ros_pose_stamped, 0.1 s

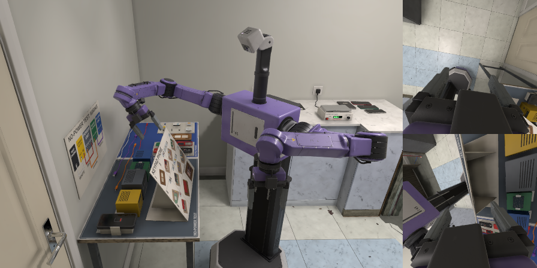R 465 -288 339, -36 34 -87, 63 -60 -50, 94. L 430 358 312, 12 13 -98, 77 -64 0, 94. Base. Camera 1060 769 944, -58 -67 -46, -76 65 0
right_pose: {position: {x: 0.4655, y: -0.2881, z: 0.3388}, orientation: {x: -0.888, y: -0.381, z: 0.101, w: 0.237}}
right_gripper: {position: 0.0940}
left_pose: {position: {x: 0.4304, y: 0.3581, z: 0.3123}, orientation: {x: -0.903, y: -0.421, z: -0.080, w: 0.035}}
left_gripper: {position: 0.0940}
base: {forward: 0.0000, left: 0.0000, turn_left: 0.000}

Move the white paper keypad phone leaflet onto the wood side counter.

right_pose: {position: {x: 0.4643, y: -0.2832, z: 0.3257}, orientation: {x: -0.888, y: -0.381, z: 0.102, w: 0.237}}
right_gripper: {position: 0.0540}
left_pose: {position: {x: 0.4315, y: 0.3589, z: 0.3115}, orientation: {x: -0.903, y: -0.421, z: -0.079, w: 0.035}}
base: {forward: 0.0000, left: 0.0000, turn_left: 0.001}
